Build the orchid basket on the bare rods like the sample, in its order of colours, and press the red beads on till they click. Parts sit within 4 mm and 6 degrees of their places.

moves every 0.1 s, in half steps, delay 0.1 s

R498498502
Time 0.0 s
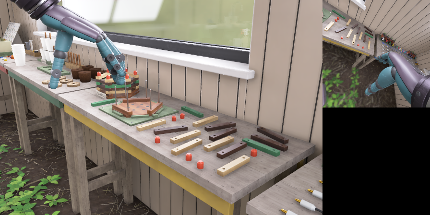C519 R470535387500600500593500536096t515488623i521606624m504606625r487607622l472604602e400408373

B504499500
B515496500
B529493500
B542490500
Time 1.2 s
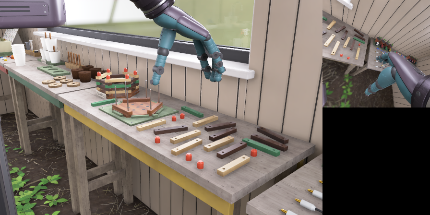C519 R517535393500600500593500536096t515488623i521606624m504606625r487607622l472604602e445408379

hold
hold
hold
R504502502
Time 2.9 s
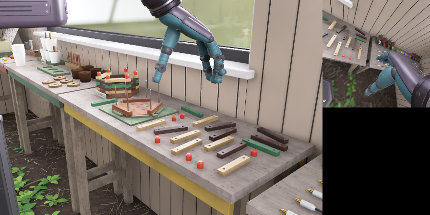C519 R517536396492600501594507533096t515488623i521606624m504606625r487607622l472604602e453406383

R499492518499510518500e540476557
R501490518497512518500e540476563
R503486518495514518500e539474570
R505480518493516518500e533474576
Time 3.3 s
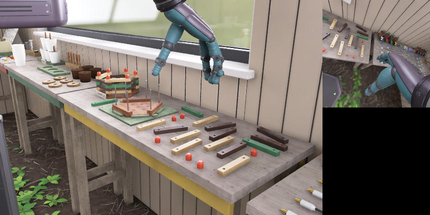C519 R516535399481598501595518527096t515488623i521606624m504606625r487607622l472604602e460402393

R507474518491518517500e530472582
R511468517489522515500e522472587
R515462517489524511500e516472587
R519456517489526509500e508472588
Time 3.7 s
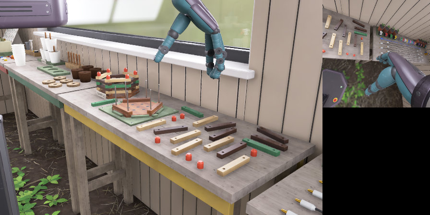C519 R518529402470595499595530512096t515488623i521606624m504606625r487607622l472604602e466396411

R523448514486528505500e500472588
R527442516486530501500e492474587
R529438518486530497500e484476583
R529436520487532493500e477478578
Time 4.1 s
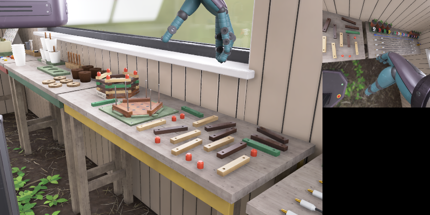C519 R522521404468595496595532496096t515488623i521606624m504606625r487607622l472604602e465392422

R531432520489532491500e473478570
R533430520491532487500e468480562
R534430522491530485500e464482557
R530432522493530482500e461484549
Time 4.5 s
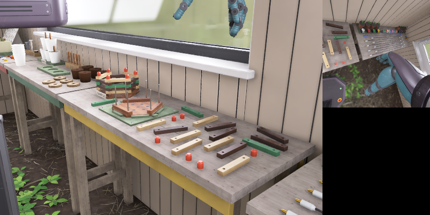C519 R529509408473596496594525475096t515488623i521606624m504606625r487607622l472604602e461388435

R528432522495528480500e461484543
R525434520499526480500e460486535
R523438520501524480500e462488529
R521444519501522480500e465490522
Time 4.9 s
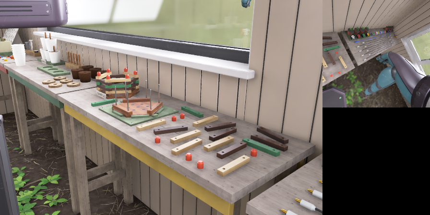C519 R535496412485599497590512458096t515488623i521606624m504606625r487607622l472604602e452385444

R519450517501520482500e469492516
R515456515503518484500
R511462511503514486500
R509470509503510488500
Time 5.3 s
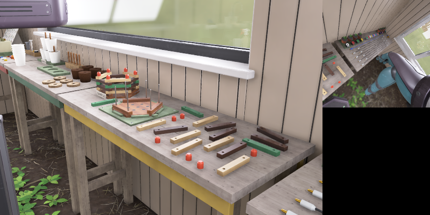C519 R538489415495600499586504448096t515488623i521606624m504606625r487607622l472604602e448384446

R506476506501508492500
R504486504502506494500
hold
hold
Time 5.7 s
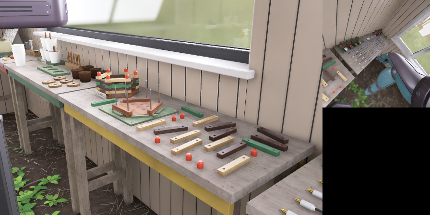C519 R540485416500600500583500444096t515488623i521606624m504606625r487607622l472604602e445383447

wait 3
R496498498
hold
R496498496
hold
hold
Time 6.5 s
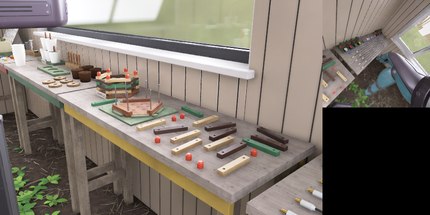C519 R540485416500600500583500444096t515488623i521606624m504606625r487607622l472604602e444383447

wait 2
R498504500
R498510500e500510500
R496518498e498520498
R496526498e498530498
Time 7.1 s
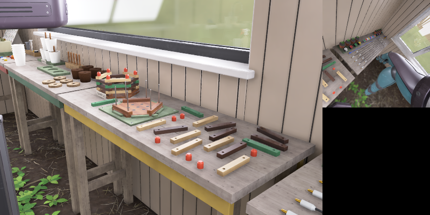C519 R540486416500600500583500444096t515488623i521606624m504606625r487607622l472604602e445383447

R498534498e498536498
R498542498e500544500
R498548498e502550500
R498554498e504552502
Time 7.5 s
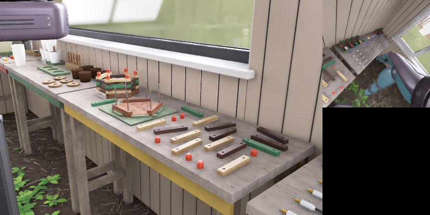C519 R540493416500600500583500444096t515488623i521606624m504606625r487607622l472604602e445389447

R498562500e508552503
R498558498e506552502
R498554498e502552502
R498548498e498552500
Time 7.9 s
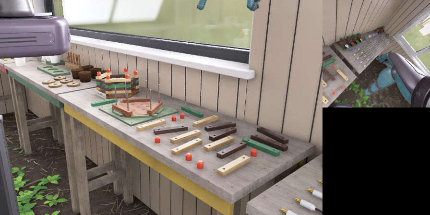C519 R540503416500600500583500444096t515488623i521606624m504606625r487607622l472604602e446399448

R498550500e500552500
R498550500e500550500
R498550498e500550500
R498550498e500550500
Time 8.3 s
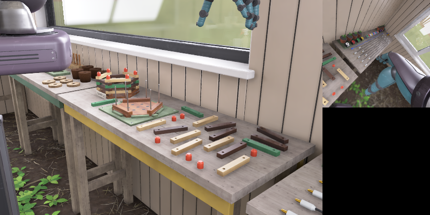C519 R540514416500600500583500444096t515488623i521606624m504606625r487607622l472604602e446410448

R498548498e498550500
R498548498e500550500
R498548498e500550500
R498548498e498550500
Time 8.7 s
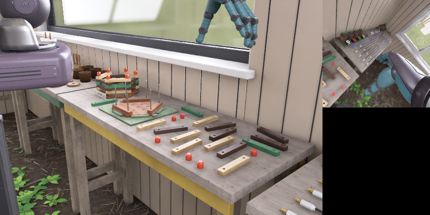C519 R540521416500600500583500444096t515488623i521606624m504606625r487607622l472604602e446417448

R498550498e500552500
R498550500e498552498
R498552500e500552500
R498550498e500552500
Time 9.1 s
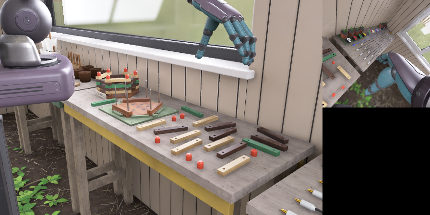C519 R540531416500600500583500444096t515488623i521606624m504606625r487607622l472604602e446426448

R498550498e500550500
R498548498e500550500
R498550500e500550500
R498550498e500550500
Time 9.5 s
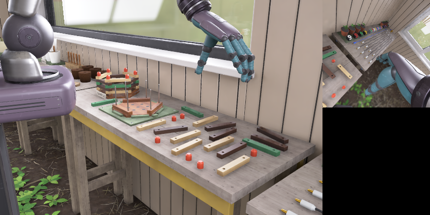C519 R540541416500600500583500444096t515488623i521606624m504606625r487607622l472604602e446437448

R498548498e500550500
R498546498e498550500
R498548500e500550500
R498548500e500550500
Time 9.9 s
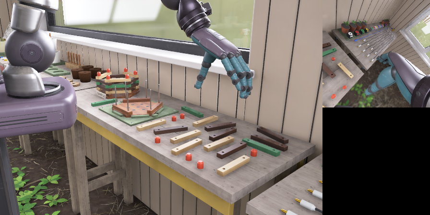C519 R540550416500600500583500444096t515488623i521606624m504606625r487607622l472604602e445446448

R498550500e500550500
R498550498e500550500
R498550498e500550500
R498548498e500550500
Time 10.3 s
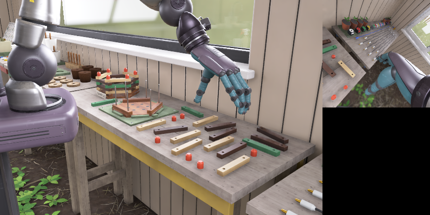C519 R539558416500600500583500444096t515488623i521606624m504606625r487607622l472604602e445453448

R498548498e500550500
R498548500e500550500
R500550500e500550500
R500548500e500550500
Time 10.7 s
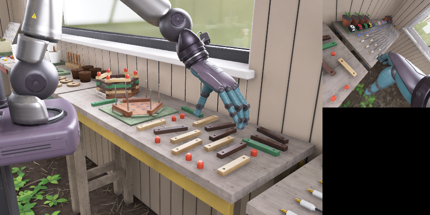C519 R539566416500600500583500444096t515488623i521606624m504606625r487607622l472604602e445462448

R498548498e500550500
R498546498e498548498
R498548498e500550500
R498548498e498550498
